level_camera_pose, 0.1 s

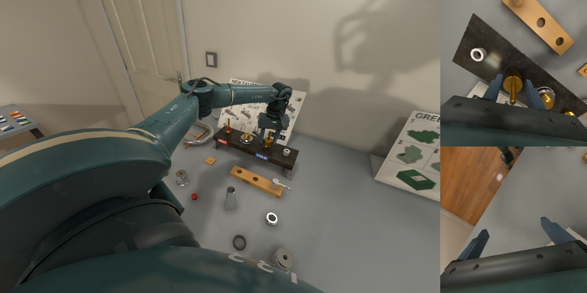R 494 141 -47, 0 100 1, -31 -1 95, 110. L 209 406 524, 0 100 0, -99 0 14, 46. Base. Head 47 40. Camera 535, 0 64 77, 100 0 0
R624535238500600501469499595110 L552602381500600500401500514046 B500500500 E500500

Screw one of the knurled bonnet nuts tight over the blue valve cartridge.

L552602381500600500406500467046 E499500
